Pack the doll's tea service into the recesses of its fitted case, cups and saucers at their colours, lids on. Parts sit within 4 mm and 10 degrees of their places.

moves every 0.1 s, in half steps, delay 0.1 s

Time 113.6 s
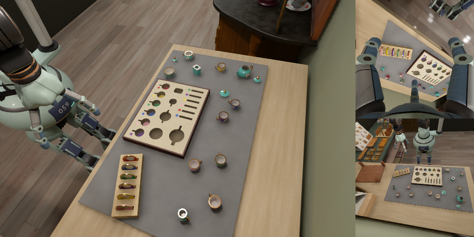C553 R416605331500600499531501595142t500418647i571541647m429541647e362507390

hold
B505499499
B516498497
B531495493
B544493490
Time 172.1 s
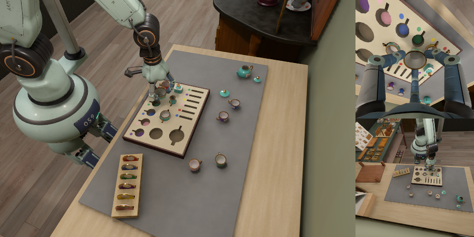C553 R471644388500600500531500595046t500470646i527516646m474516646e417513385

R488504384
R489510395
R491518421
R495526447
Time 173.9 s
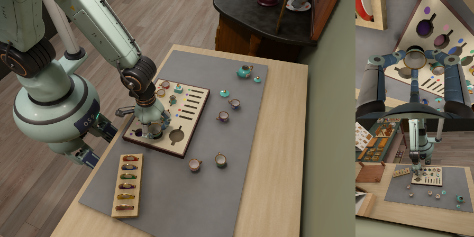C553 R466653352499600499531501595046t500470646i527516646m473515647e422519371

R500510500
R500510500
R500510500
R500510500
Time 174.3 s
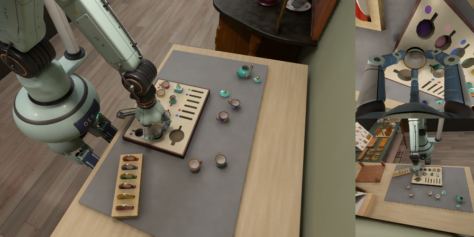C553 R466656352499600499531501595046t500470646i527516646m473515647e424520370

R500510500
R500508500
hold
hold
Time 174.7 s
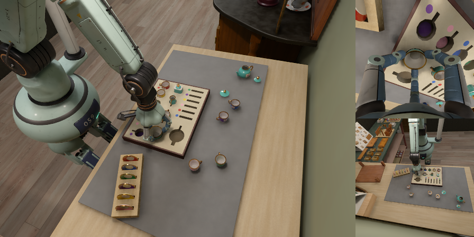C553 R466658352499600499531501595046t500470646i527516646m473515647e425521370

Rt500507498i492495498m510494497
Rt500503499i497498499m503498499
Rt500499500i501501500m499501500
Rt500497500i502502500m497502500
Rt500495500i504503500m496502500
Ri503502500
Ri501500500
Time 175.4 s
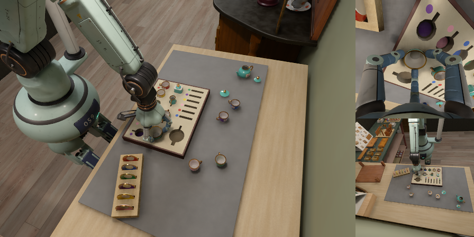C553 R466658352499600499531501595052t500466647i530518646m471517647e425521370

Rm498501500
Rm498501500
R500490500
R498476498m499500500
R497462490500498500500m499500500
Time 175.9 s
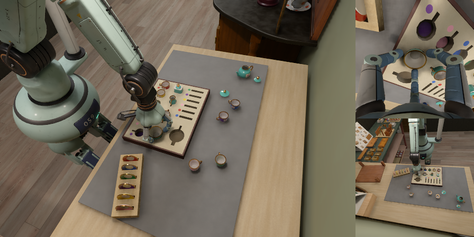C553 R466657352499600499531501595057t500464647i531518646m468518647e424521370

R492454477500496500500t500506500i495497500m505497500
R484454452500492500500t500512500i490494500m511494500
R478462430500490500500t500512500i490494500m511494500
R472476409498486500500t500512500i490494500m511494500
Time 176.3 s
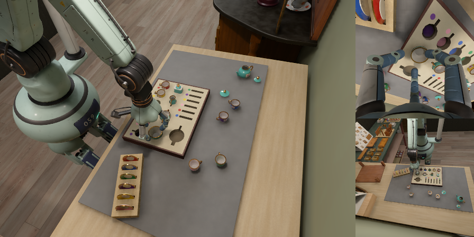C553 R464648347499600499528501596046t500470647i527516646m472516647e417516370

R467490397498484500500t500503499i497498499m504498498
R466498389498484500500t500506498i492495497m508495497
R466502391498484500500t500501500i499499500m502499500
R464502388496482502500t500505499i495497499m505497499
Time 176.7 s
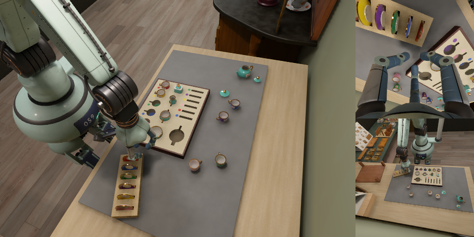C553 R457644325500600498517502598025t500479646i518510645m482510645e414516362

R465502392496484502500t500507498i493496497m508496497
R467502397496484500500t500500501i500500501m501500500
R470504405496486500500t500502499i497499499m503498499
R476510428498490500500t500496502i504503503m495503503
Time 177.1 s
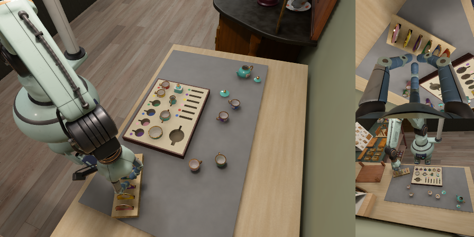C553 R450645301500600497505503600012t500485645i512507644m488507644e412520351

R484516452498492500500i503502502
R494516475
R499514492
hold
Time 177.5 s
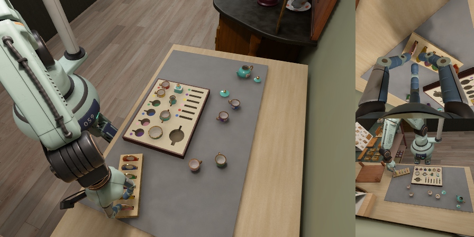C553 R446648290500600496499504600021t500482647i515509647m484509647e412524345

hold
hold
hold
hold
R500508500500498500500
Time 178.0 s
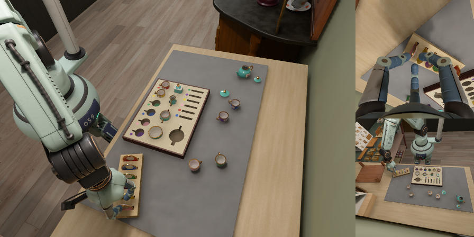C553 R446648290500600495499505600021t500481647i516509647m484509647e412525344

R500514500
R500522500500498500500
R500524500
R500524500
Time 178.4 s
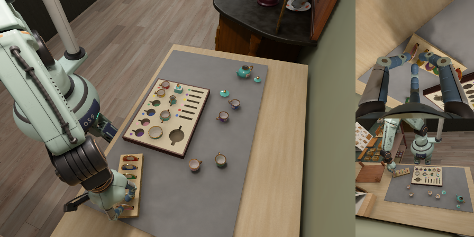C553 R446652290500600495497505600021t500481647i516509647m484509647e413526343

R500520500t500505500i496497500m504497500
R500514500
R500508500t500506500i495497500m505497500
Rt500505500i495497500m505497500
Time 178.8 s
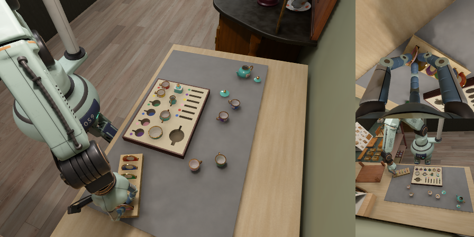C553 R446656290500600495497505600013t500486647i513507647m487507647e415528341

Rt500505500i495497500m505497500
Rt500501500i497498500m505497500
Rt500504498i496497498m504498498
Rt500508495i492495494m508495494
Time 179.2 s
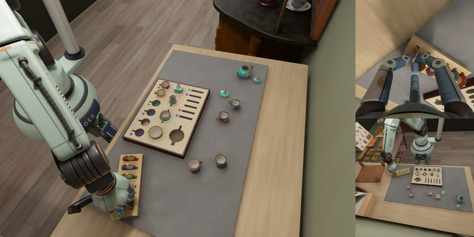C553 R446656290501600495497505600006t500488648i509506648m491505648e415528341

Rt500512493i487492491m511492491
R500498500t500512494i489492492
R500492500
R500484500t500510495i491492494m508492494
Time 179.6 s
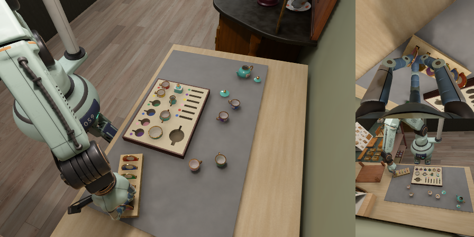C553 R446656289501600495497505600001t500490646i506505645m494505645e415528341

R500474500
R500464500
R500458502
R504456504500504500500t500511494i492491494
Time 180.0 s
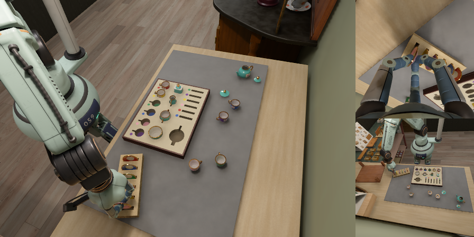C553 R446649290501600495497505600001t500490646i506505645m494505645e413526343

R511458517500520500500
R519462532500536502500
R531472553500560502500m507491494
R542484572502578500500
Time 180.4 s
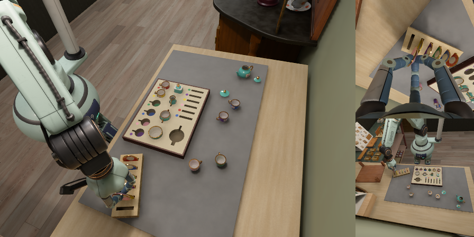C553 R449641295499600495518505598001t500490646i506505645m494505645e411521349

R547492582502590500500
R548498587502598500500
R549500585500598498500i493490494m507491495
R551500585500600498500
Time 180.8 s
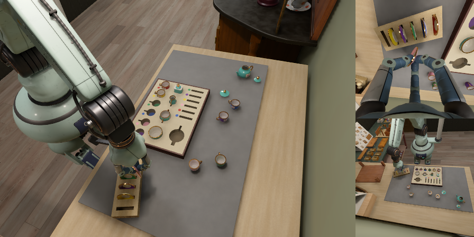C553 R459639313497600497576504565001t500490646i506505645m493504645e414518357

R549500585502598498500
R550500587502600498500
R550500587500600498500
R550500587500600498500i489493493m511494493
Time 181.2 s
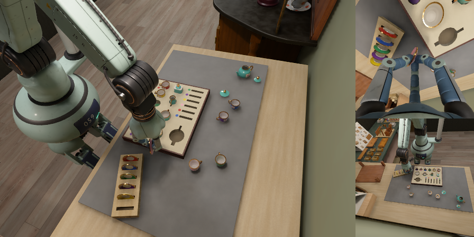C553 R470639331497600499600503498001t500489646i507504645m494504645e417518365

R550500587500600498500
R549502585500598498500
R550502587498600500500
R550500587498598500500
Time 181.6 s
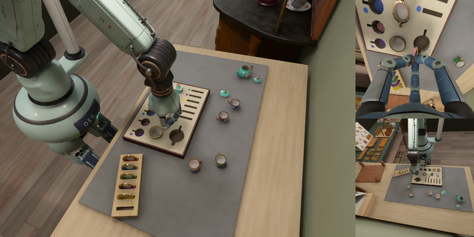C553 R481639351498600500572501431001t500490646i506505645m494505645e421518371

R549500585498598498500
R547504584498596498500
R547512582498594498500
R544524574500586500500m510492493
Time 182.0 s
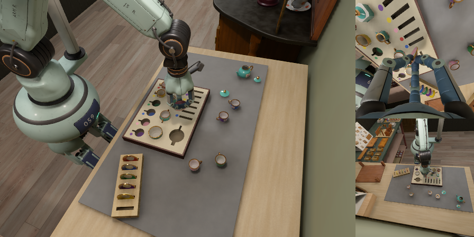C553 R492640369499600499508499400001t500490646i506505645m494505645e427520379

R533534557500568500500
R521538536500544498500
R511530517500522498500
R503522506
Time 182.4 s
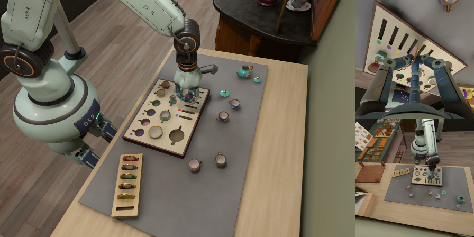C553 R498646380499600500467499406001t500490646i506505645m494505645e434526383

R500512502500502498500
R500504500
R500500498500500500500
hold
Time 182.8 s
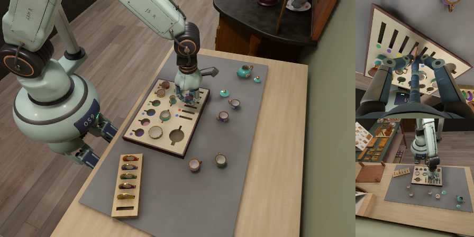C553 R498649381500600500463500407001t500490646i506505645m494505645e436527384

hold
hold
R500500500502500498500
R500504498504500496500
R502506496506500497500
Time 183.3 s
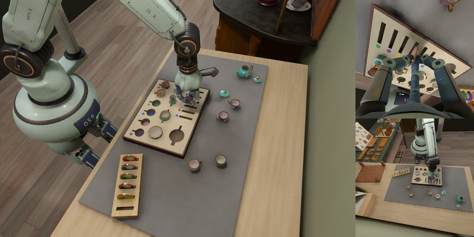C553 R499649381500600500464500407001t500490646i506505645m494505645e436527383

R502510498
R500510500
R500510502
R500510504
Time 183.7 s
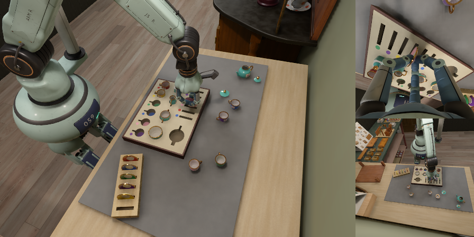C553 R499651380501600503464503407001t500490646i506505645m494505645e436528382

R502512504
R502510502
R500510500
R500510500
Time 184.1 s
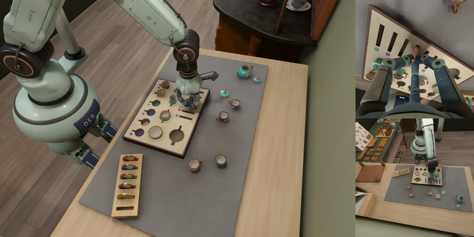C553 R499654381501600503464503407001t500490646i506505645m494505645e438529382

R500510500
R500508500
hold
hold
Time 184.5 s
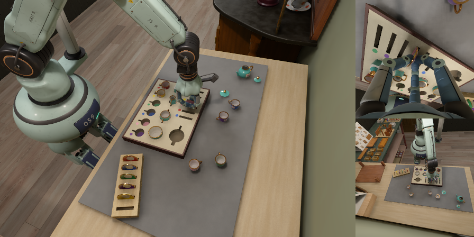C553 R499656381501600503464503407001t500490646i506505645m494505645e439530382

hold
Rt500505498i495496497m505496497
Rt500499500i499500500m501500500
Rt500498500i502501500m498501500
Rt500496500i504502500m496502500
Rt500495500i505503500m494503500
Ri505502501m494502501
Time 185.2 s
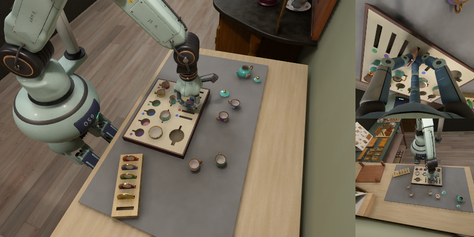C553 R499656381501600503464503407005t500487647i508506646m493506646e439530382

Rt500498500i504501501
Ri503501501
hold
Rm499501500
Ri501500500
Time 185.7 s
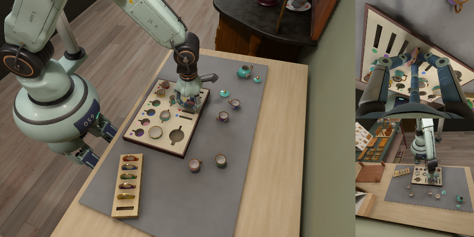C553 R499656381501600503464503407017t500483647i514508647m486508646e439530382

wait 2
R500492502
R502482502
R502472502
R502466502500498500500
